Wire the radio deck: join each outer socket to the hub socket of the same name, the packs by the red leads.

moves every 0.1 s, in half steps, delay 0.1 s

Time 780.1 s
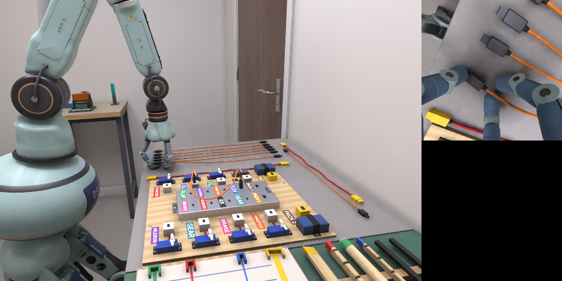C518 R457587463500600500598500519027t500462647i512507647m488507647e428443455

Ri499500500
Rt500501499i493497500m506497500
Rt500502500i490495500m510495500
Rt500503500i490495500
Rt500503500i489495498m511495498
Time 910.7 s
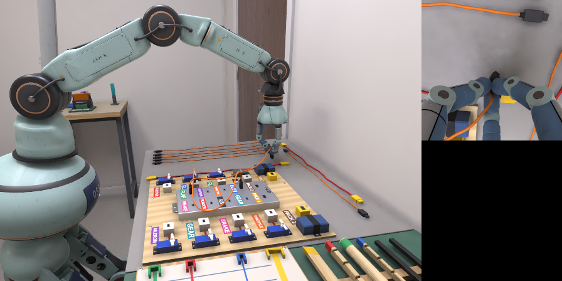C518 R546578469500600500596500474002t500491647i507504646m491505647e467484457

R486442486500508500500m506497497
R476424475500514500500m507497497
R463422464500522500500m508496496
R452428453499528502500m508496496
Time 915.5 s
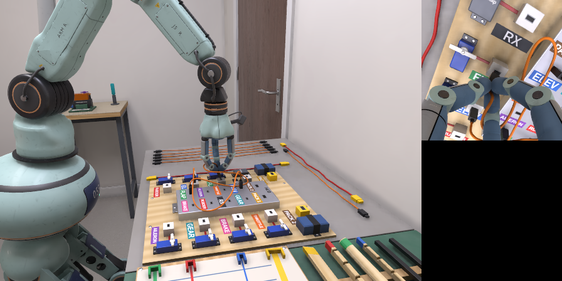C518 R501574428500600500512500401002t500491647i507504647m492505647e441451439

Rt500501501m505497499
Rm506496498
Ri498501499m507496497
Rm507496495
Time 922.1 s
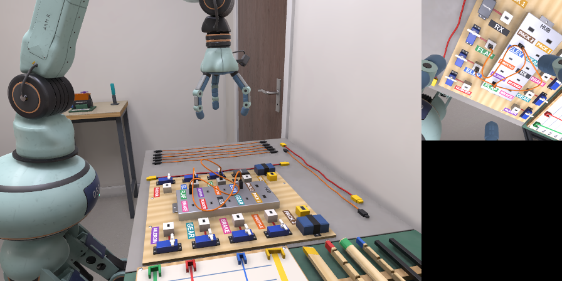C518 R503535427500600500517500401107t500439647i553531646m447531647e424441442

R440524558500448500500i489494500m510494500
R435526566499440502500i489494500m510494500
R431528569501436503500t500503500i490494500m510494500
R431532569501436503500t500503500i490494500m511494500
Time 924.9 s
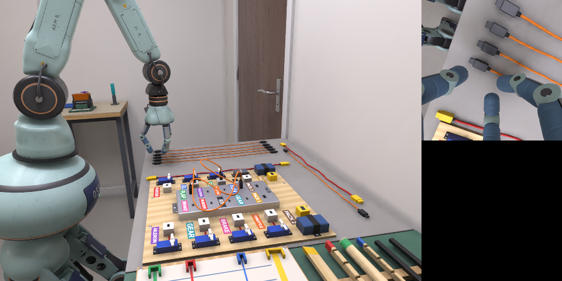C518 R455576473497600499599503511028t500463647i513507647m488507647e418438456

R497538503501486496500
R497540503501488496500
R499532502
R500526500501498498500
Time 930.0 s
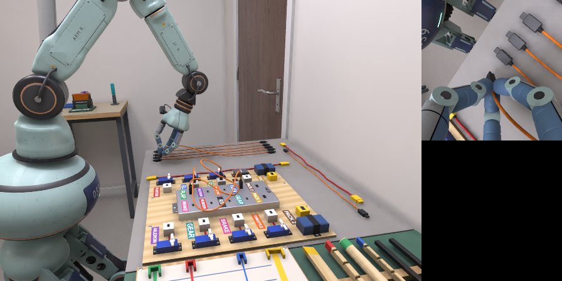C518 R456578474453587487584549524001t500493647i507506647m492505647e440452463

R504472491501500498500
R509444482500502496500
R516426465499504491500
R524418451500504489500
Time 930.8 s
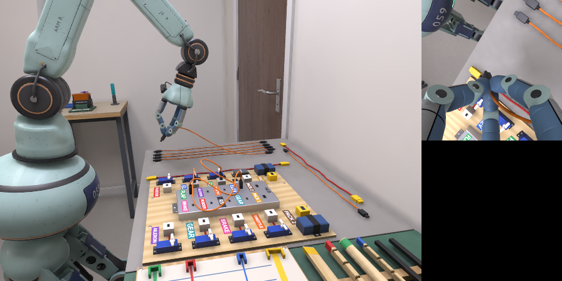C518 R464556459463592490590538520000t500491646i508501647m493503647e425441452

R547496405500510478500
R547500405500510478500
R548500407502510479500
R547502409502510479500
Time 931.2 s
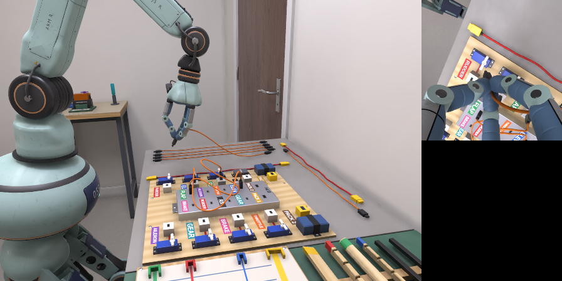C518 R475555439477597494596524513000t500491646i508501647m493503647e423440446

R548510407502510479500
R547522409501510481500
R544540418503510482500
R535558428502508484500
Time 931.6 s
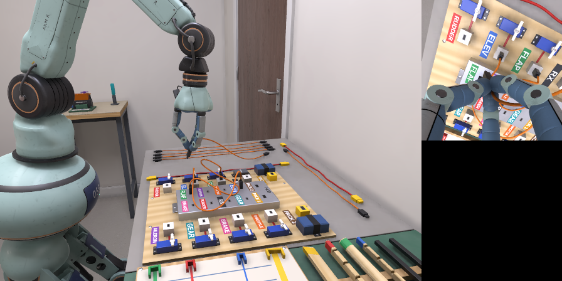C518 R486557420491600498599509506000t500491646i508501647m493503647e426441439

R525564448501506487500
R516558472
R506536490499502497500
hold
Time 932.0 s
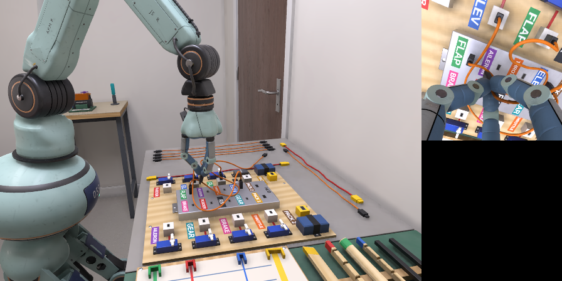C518 R492569408499600500600501501000t500491646i508501647m493503647e435447432

hold
hold
hold
hold
R513508516
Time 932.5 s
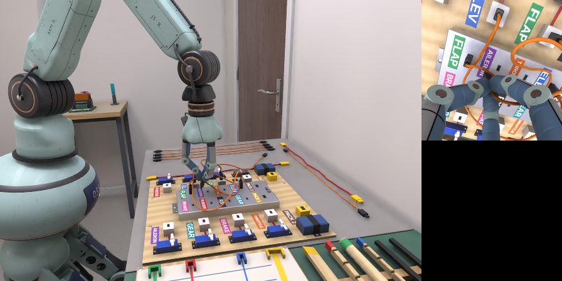C518 R493570408500600500600500501000t500491646i508500647m493503647e435448432

R526514528
R520514519
R509508504
R501506496501500498500
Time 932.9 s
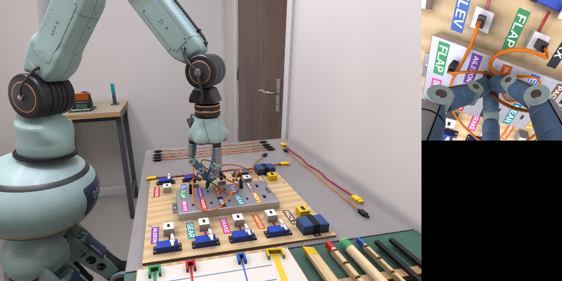C518 R496573412499600500600501501000t500491646i508500647m493503647e438450433

R500508496
R501508496
R501508496
Rt500501501i498505500m500501499
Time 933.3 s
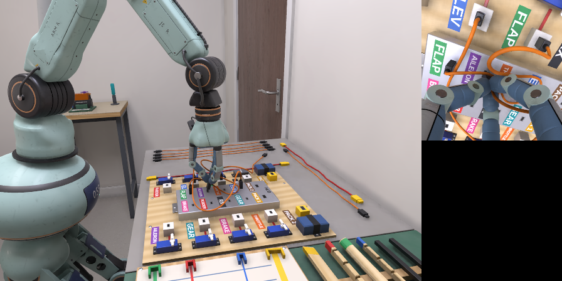C518 R497574411500600500600500501000t500491646i508500647m493503647e439450432

Rt500501502i497508499m500502499
Rt500501503i495511499m500502499
Rt500500503i494510499m501499499
Rt500499502i497502499
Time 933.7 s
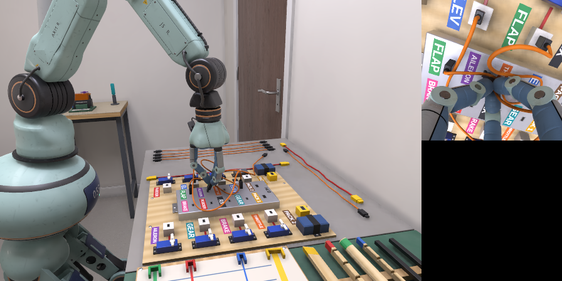C518 R497574411500600500600500501003t500493647i508507647m492507647e439451432

Rt500499500i500496500
Rt500498498i500495500m502496499
R500502500t500498495i500495500
R501504498t500498495m503497500
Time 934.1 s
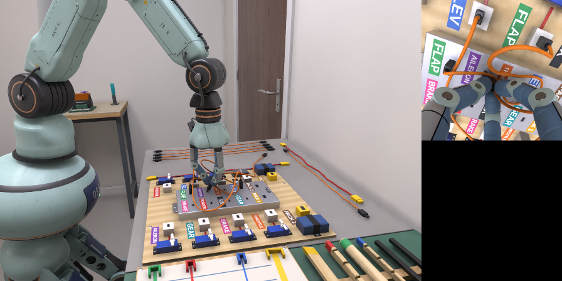C518 R497575411500600500600500501004t500491648i507508647m491506647e440451432

R501504498t500501493i500496499m503498499
Rt500502500i499495499m504497499
Rt500502503i498493498m505497498
Ri497493497m505498497
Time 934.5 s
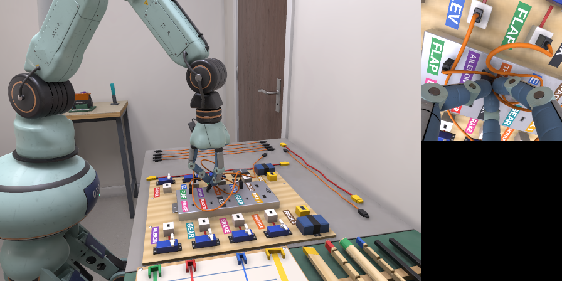C518 R497575410500600500600500501002t500491642i508505647m492504647e440451432

Ri496493497m505499497
R494498498t500500503i494492496m503500498
R491488496
R486480492
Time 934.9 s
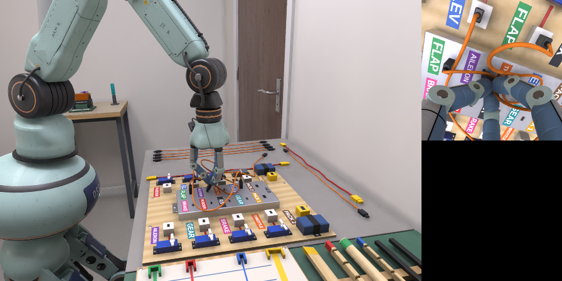C518 R497575410500600500600500501001t500492646i508504647m493504647e439451432

R479480487
R481484488t500501497i497505499m501500500
Rt500502495i496508499
Rt500502493i494510498
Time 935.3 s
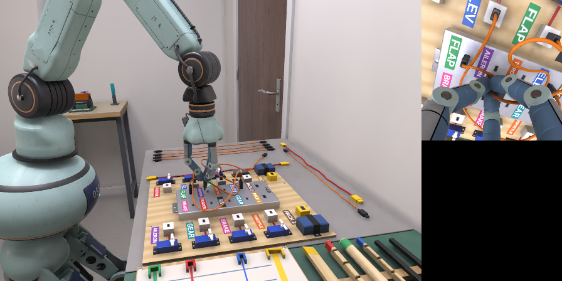C518 R493570408500600500600500501001t500491648i509501647m493504647e436448432

R500500500t500501498i497502499
Rt500500502i500497500m501499499
hold
hold
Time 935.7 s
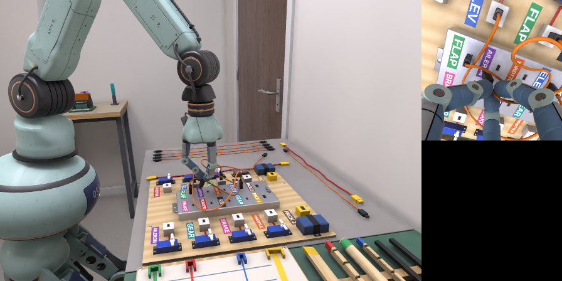C518 R493570408500600500600500501002t500492644i506508647m492504647e435448432

Rt500500501
hold
Ri499498499
hold
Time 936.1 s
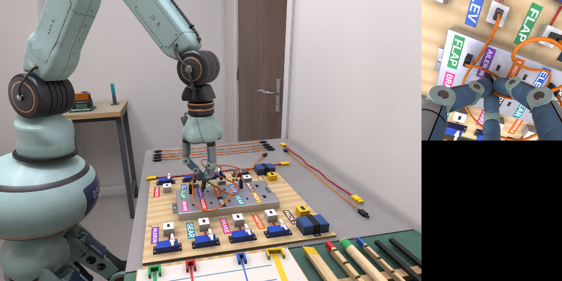C518 R493570408500600500600500501002t500492646i508506647m492504647e435448432

hold
hold
R500500500500502500500
R504502501500514500500
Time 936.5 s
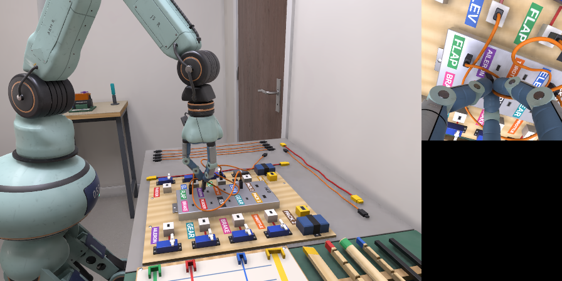C518 R493570408500600500600500501002t500492646i508506647m492504647e435448432

R509502504500528500500
R511500504500532500500
R509500504500528500500
R504502500500518500500
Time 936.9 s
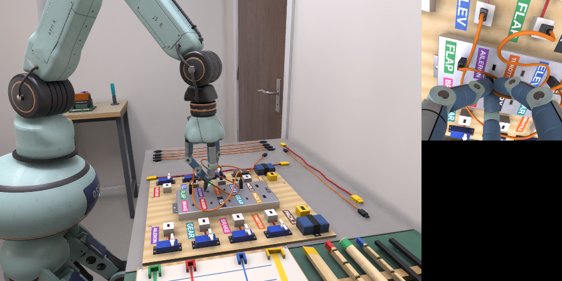C518 R494570408500600500599500484002t500492646i508506647m492504647e436448432

hold
R500500500
hold
hold
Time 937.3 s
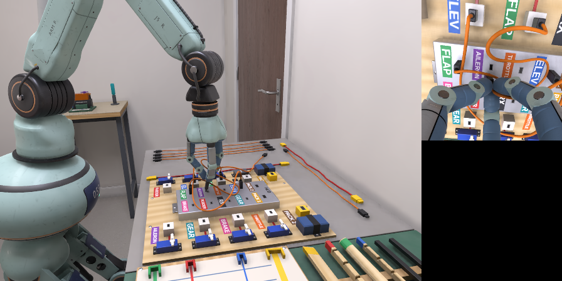C518 R495571409500600500597500476002t500492646i508506647m492504647e437449432

hold
R503488486
R508478475
R506484481
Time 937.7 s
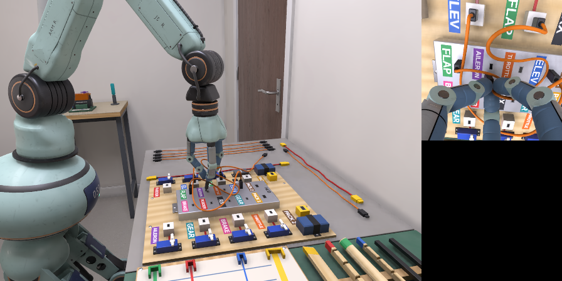C518 R495570408500600500597500476002t500492646i508506647m492504647e436448432

hold
hold
hold
hold
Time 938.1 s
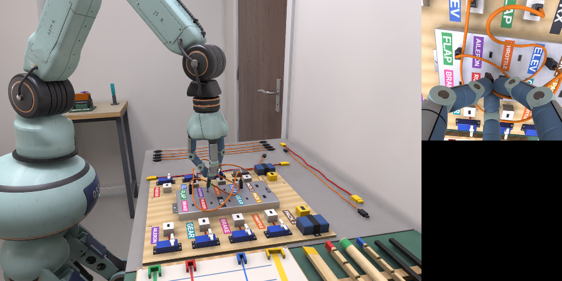C518 R496568405500600500597500476002t500492646i508506647m492504647e436448431

hold
hold
R499508513
R499518523
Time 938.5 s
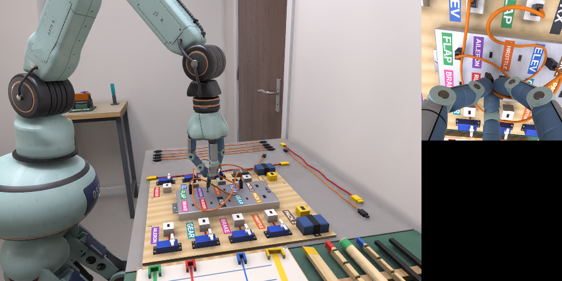C518 R496568405500600500597500476002t500492646i508506647m492504647e436448431

R501520529
R500518526
R500514515
R500510504
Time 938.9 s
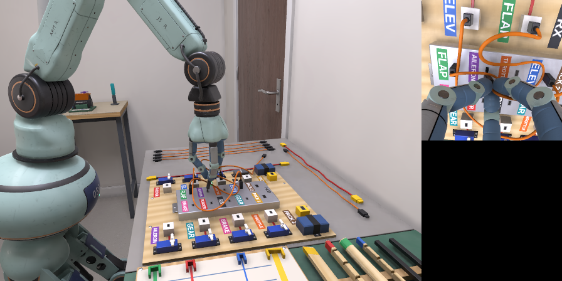C518 R496571410500600500597500476002t500492646i508506647m492504647e437449433

R501508496
R500508494
R500508496
R500510496
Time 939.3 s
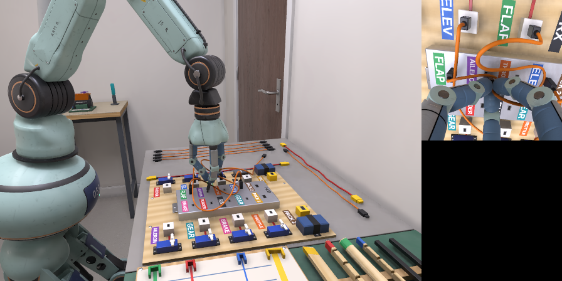C518 R496573411500600500597500476001t500492646i508506647m493504647e439450432

hold
hold
Rt500499501
Rm501499500
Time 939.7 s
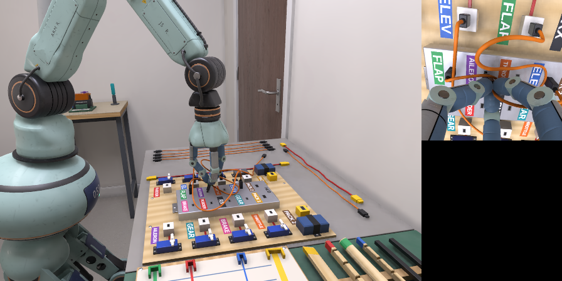C518 R496574410500600500597500476001t500492646i508506647m493504647e439450432

R498502499
R499490493m501498500
R499478487t500499501m501499500
R497470480
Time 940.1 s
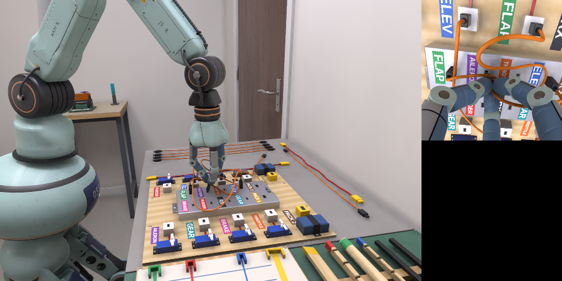C518 R496573410500600500597500476002t500492647i508506647m493504647e438450432

R497472475t500500499
R500482483t500501499m500500499
hold
hold
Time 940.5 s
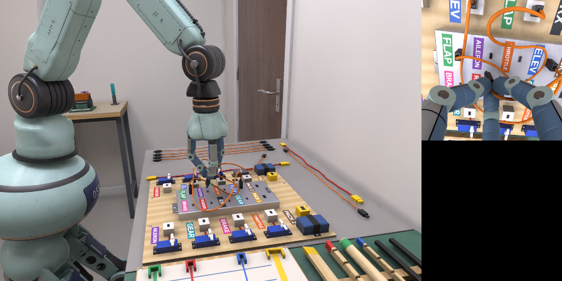C518 R496568405500600500597500476002t500491647i508505647m493504647e436448431

hold
hold
hold
hold
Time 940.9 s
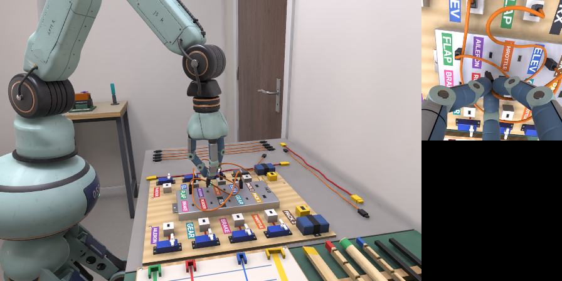C518 R496567405500600500597500476002t500491647i508505647m492504647e436448431

R500510511
R501518520
R501522524
R500518522
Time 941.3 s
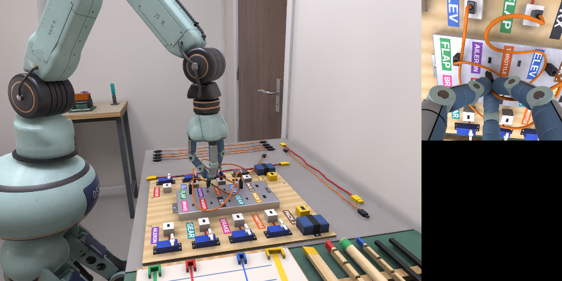C518 R496570407500600500597500476002t500491647i508505647m492504647e437449432

R500514511
R499510502
R501508498
R501508496
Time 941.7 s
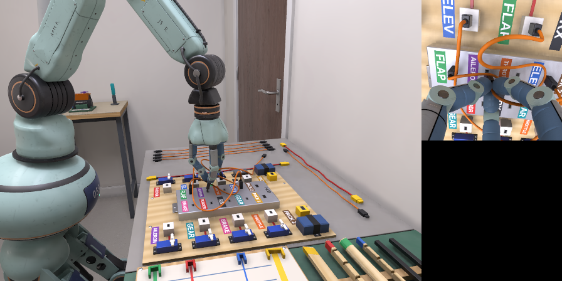C518 R496573410500600500597500476002t500491647i508505647m492504647e438450432

R500508496
R500508496
Rt500501500
hold
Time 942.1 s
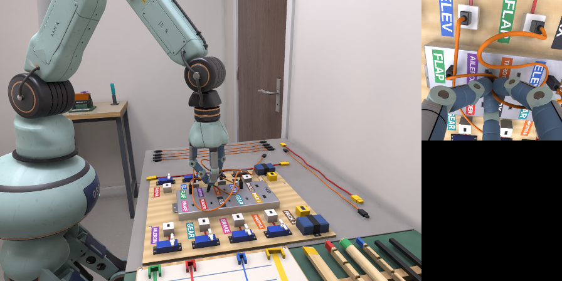C518 R496574409500600500597500476001t500492647i507506647m492504647e439450432

hold
R498490495
R498476488t500499500
R499470482
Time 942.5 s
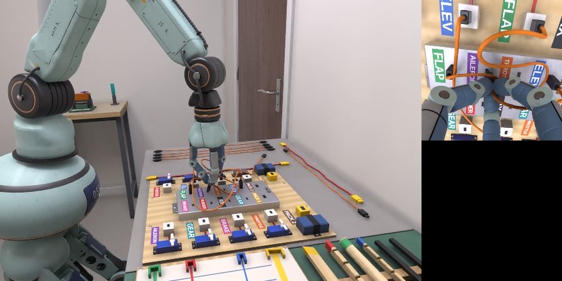C518 R496573409500600500597500476002t500492647i508506647m492504647e439450432

R499472480
R500482485
R500494496t500501500
hold
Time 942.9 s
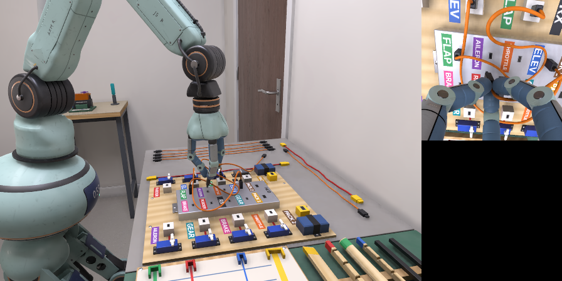C518 R496568405500600500597500476002t500491647i508505647m492504647e436448431

R500500500
hold
R499502502
R500510511
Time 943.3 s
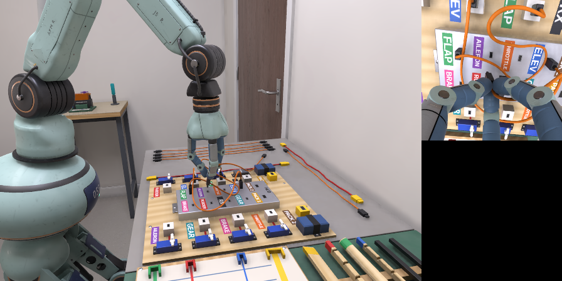C518 R496568405500600500597500476002t500492647i508505647m492504647e436448431

R500516522
R500520526
R501518524
R500514511
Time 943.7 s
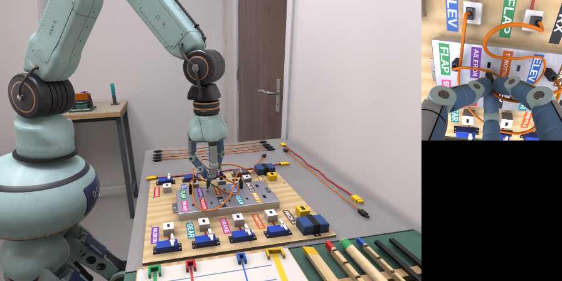C518 R496571409500600500597500476002t500492647i508505647m492504647e437449432

R500510500
R501508496
R501506496
R499506497
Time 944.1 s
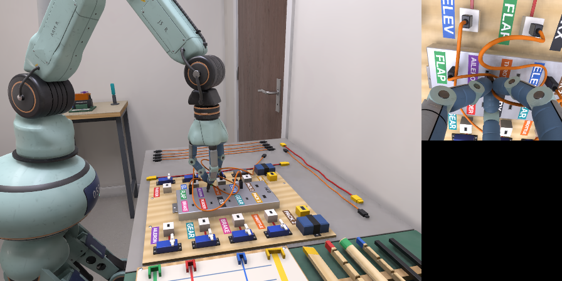C518 R496573410500600500597500476002t500492647i508505647m492504647e438450432

R499508497
hold
Rm501500500
Rm502500500
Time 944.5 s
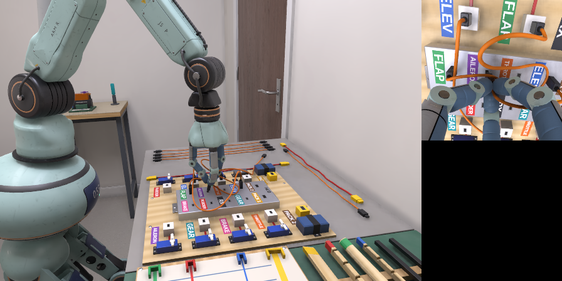C518 R496574410500600500597500476001t500492647i508506647m492504647e439450432

Rm503500500
R499502497
R500490494m504499500
R500478489m504499499
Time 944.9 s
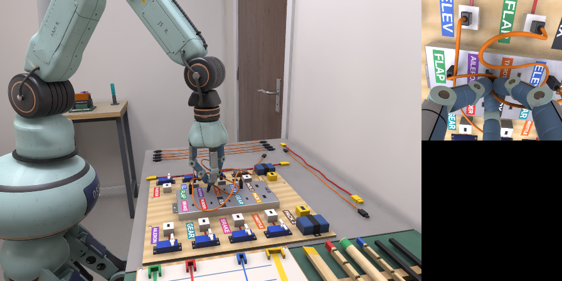C518 R496573409500600500597500476001t500492647i508506647m493504647e439450432

R499470482m501500499
R498472478m500500499
R500484485
R500494494
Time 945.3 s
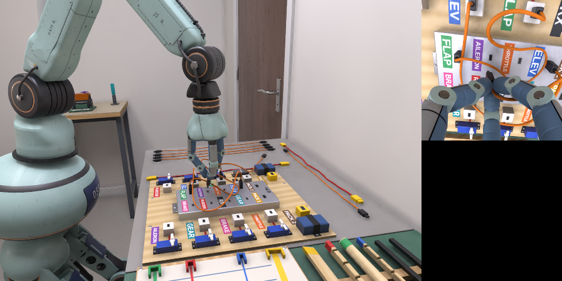C518 R496568405500600500597500476002t500492647i508505647m493504647e436448431

hold
hold
R502490512
R506480524
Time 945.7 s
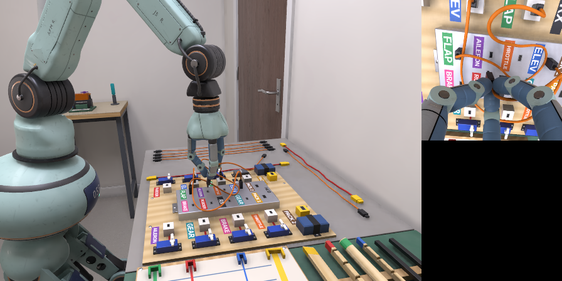C518 R496567405500600500597500476002t500492647i508505647m493504647e436448431

R506490533
R507506537
R504524523
R501532509
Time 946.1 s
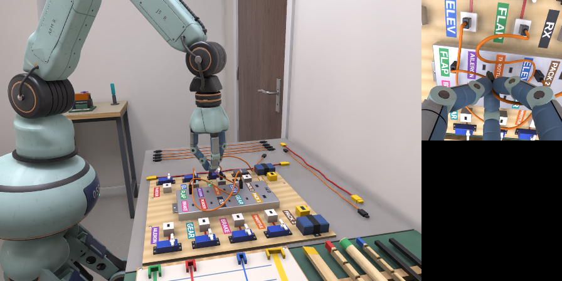C518 R497567412500600500597500476002t500492647i508505647m493504647e435447434

R500522500
R500508500
hold
hold
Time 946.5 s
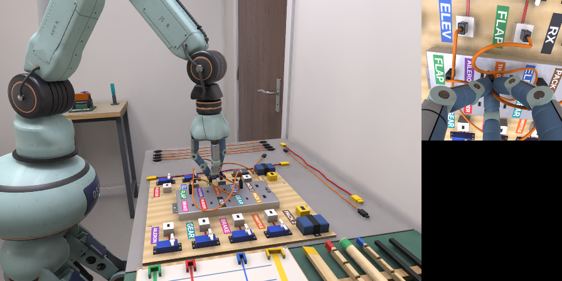C518 R497570413500600500597500476002t500492647i508505647m493504647e437449434

hold
hold
hold
hold
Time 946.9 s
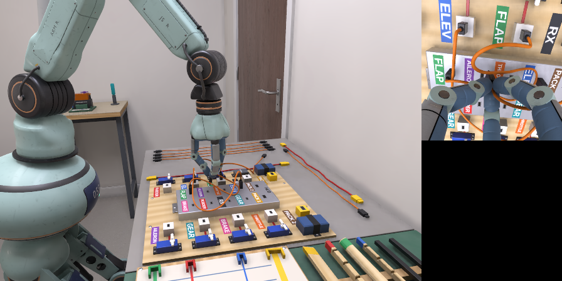C518 R497570413500600500597500476002t500492647i508505647m493504647e437449434

R501502498500484500500
R499504497500470500500
R497504497500462500500
R497504497500460500500
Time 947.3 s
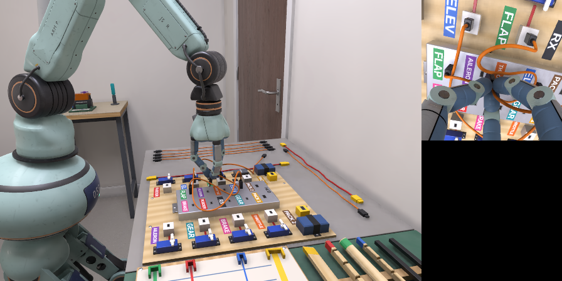C518 R497571412500600500600500491002t500492647i508505647m493504647e438449433

R499504497500462500500
R498504499500468500500
R498502499500482500500
hold
